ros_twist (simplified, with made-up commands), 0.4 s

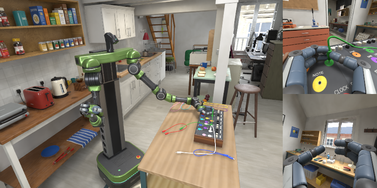R 502 -467 451, 69 -52 51, -68 -70 22, 21, tips 0 -19 129, 12 18 131, -12 18 131. L 754 549 95, 100 5 -5, 5 -99 -10, 2, tips 0 8 125, 12 -11 130, -12 -11 130. Base. Camera 1326 -802 877, -69 61 -39, 68 74 -5

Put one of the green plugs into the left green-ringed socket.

right_twist: {linear: {x: 0.000, y: 0.000, z: 0.000}, angular: {x: 0.00, y: 0.00, z: 0.00}}
right_gripper: {position: 0.021}
right_thumb: {thumb_x: 0.000, thumb_y: 0.000, thumb_z: 0.000}
right_index: {index_x: 0.000, index_y: 0.000, index_z: 0.000}
right_middle: {middle_x: 0.000, middle_y: 0.000, middle_z: 0.000}
left_twist: {linear: {x: 0.002, y: -0.001, z: -0.011}, angular: {x: 0.00, y: 0.00, z: 0.00}}
left_gripper: {position: 0.000}
left_thumb: {thumb_x: 0.000, thumb_y: 0.000, thumb_z: 0.000}
left_index: {index_x: 0.000, index_y: 0.000, index_z: 0.000}
left_middle: {middle_x: 0.000, middle_y: 0.000, middle_z: 0.000}
cmd_vel: {linear: {x: 0.000, y: 0.000}, angular: {z: 0.000}}
